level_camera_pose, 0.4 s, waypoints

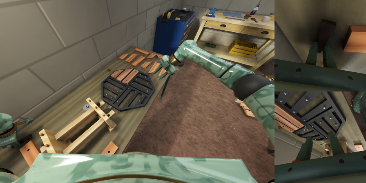R 129 414 447, -57 82 0, 45 32 -83, 40. L -690 601 86, -30 91 -27, 67 0 -75, 15. Base. Camera 617, 0 80 61, 100 0 0
R532604362443582500545532417040 L327650272470591473567500425015 B500500500

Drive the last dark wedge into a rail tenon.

R531603361443582500547532418037 L328649272470591473567500425001
